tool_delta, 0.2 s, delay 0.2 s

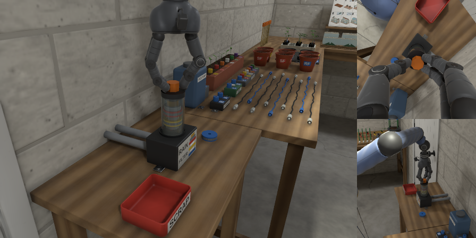R -8 187 612, -1 100 0, -99 -1 -14, 23, tips 0 -23 176, 15 22 178, -15 22 178. Camera 398, 1 42 91, 100 -2 0

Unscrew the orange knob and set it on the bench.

R498501499500500410484t500509497i500494498m500493498
